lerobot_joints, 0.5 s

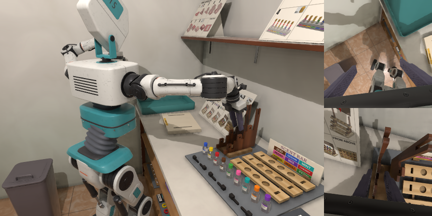R joints 20 99 -28 104 -98 65 -133, 422 -565 931, 29 -18 -94, -55 -84 -1, 36. L joints 123 61 -91 116 -62 107 -90, 351 266 1116, 0 0 -100, 50 -86 0, 128. Torso joints 359. Base. Camera -590 -781 1407, 77 53 -36, 57 -82 -1
{"right_j1.pos": 19.6, "right_j2.pos": 99.1, "right_j3.pos": -28.5, "right_j4.pos": 104.1, "right_j5.pos": -98.2, "right_j6.pos": 65.2, "right_j7.pos": -132.6, "right_grip.pos": 28, "left_j1.pos": 123.0, "left_j2.pos": 60.7, "left_j3.pos": -90.7, "left_j4.pos": 115.9, "left_j5.pos": -62.2, "left_j6.pos": 107.4, "left_j7.pos": -90.3, "left_grip.pos": 100, "t1.pos": 358.9, "forward.pos": 0.0, "left.pos": 0.0, "turn_left.pos": 0.0}

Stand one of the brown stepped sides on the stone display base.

{"right_j1.pos": 17.1, "right_j2.pos": 96.9, "right_j3.pos": -31.0, "right_j4.pos": 103.6, "right_j5.pos": -102.0, "right_j6.pos": 61.0, "right_j7.pos": -130.8, "right_grip.pos": 28, "left_j1.pos": 123.0, "left_j2.pos": 60.7, "left_j3.pos": -90.7, "left_j4.pos": 115.9, "left_j5.pos": -62.2, "left_j6.pos": 107.4, "left_j7.pos": -90.3, "left_grip.pos": 100, "t1.pos": 358.9, "forward.pos": 0.0, "left.pos": 0.1, "turn_left.pos": 0.0}
